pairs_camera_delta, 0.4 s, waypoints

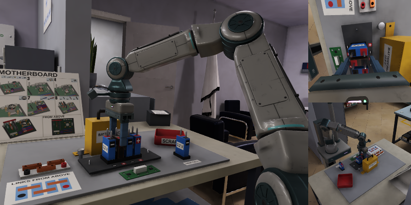R -117 118 678, -6 99 11, -58 -13 80, 63. Base. Camera 289, 6 -99 -12

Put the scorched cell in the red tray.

position x=+0 y=+0 z=+0 rotation rx=+0.0 ry=+0.0 rz=+0.1 grip=-7 | base forward=+0 left=+0 turn_left=+0.0
